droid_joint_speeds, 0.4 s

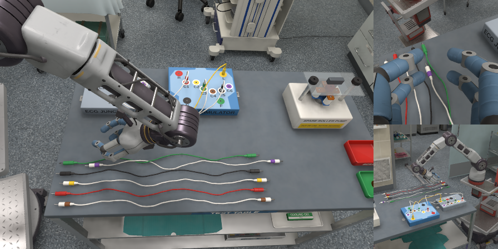R joints 26 47 88 4 101 -78, 668 -173 121, -71 42 -57, 58 81 -13, 31, tips 18 -24 147, 18 24 146, -18 24 147, -18 -24 146. Torso joints 417. Base. Camera 705 -570 767, 25 49 -84, 93 -35 8

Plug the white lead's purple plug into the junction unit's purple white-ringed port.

[0.22, 0.45, -0.11, 0.11, 0.15, -0.33, 0.76, 0.000, 0.000, 0.000, 0.000, 0.000, 0.000, 0.000, 0.000, 0.000, 0.000, 0.000, 0.000, 0.000, 0.000, 0.000, 0.000]
